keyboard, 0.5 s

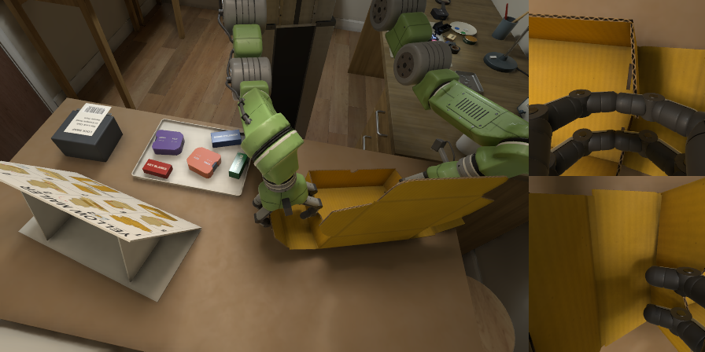R 86 565 287, 22 97 3, 96 -23 17, 47, tips 18 -32 131, 18 31 131, -18 31 131, -18 -32 131. L 382 581 352, -39 91 15, 90 35 25, 0, tips 18 4 129, 18 -6 130, -18 -6 129, -18 4 129. Base. Camera 642, 5 82 56, 100 -6 0

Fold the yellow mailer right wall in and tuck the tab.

R> d72 r22 w13 k1 j4 x1 thumb 0 1 0
